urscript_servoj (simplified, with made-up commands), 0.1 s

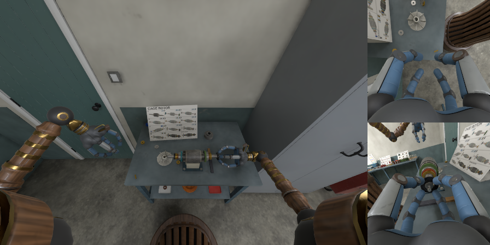R joints 84 39 -97 72 131 -90 39, 536 -257 113, 1 100 0, 53 -1 -85, 37, tips 0 -29 179, 28 0 179, 0 28 179, -28 0 179. L joints 91 60 -82 120 90 -99 77, 494 398 285, 0 -42 -91, -67 -67 31, 48, tips 0 34 179, 34 0 179, 0 -34 179, -34 0 179. Torso joints 470. Base. Head 0 46. Camera 115 0 896, 69 0 -72, 0 -100 0
right: servoj([1.4643, 0.6816, -1.7014, 1.2548, 2.2905, -1.5630, 0.6826])
right: rq_move(207)
right: set_thumb([0.000, -0.029, 0.179])
right: set_index([0.028, 0.000, 0.179])
right: set_middle([0.000, 0.028, 0.179])
right: set_ring([-0.028, 0.000, 0.179])
left: servoj([1.5882, 1.0555, -1.4308, 2.0956, 1.5751, -1.7357, 1.3387])
left: rq_move(192)
left: set_thumb([0.000, 0.034, 0.179])
left: set_index([0.034, 0.000, 0.179])
left: set_middle([0.000, -0.034, 0.179])
left: set_ring([-0.034, 0.000, 0.179])
set_torso([0.470])
set_base([0.000, 0.000, 0.0000])
set_head([-0.0017, 0.8041])

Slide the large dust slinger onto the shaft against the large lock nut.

right: servoj([1.4664, 0.6799, -1.7107, 1.2669, 2.2908, -1.5499, 0.6857])
right: rq_move(206)
right: set_thumb([0.000, -0.028, 0.178])
right: set_middle([0.000, 0.029, 0.179])
set_head([-0.0043, 0.8067])
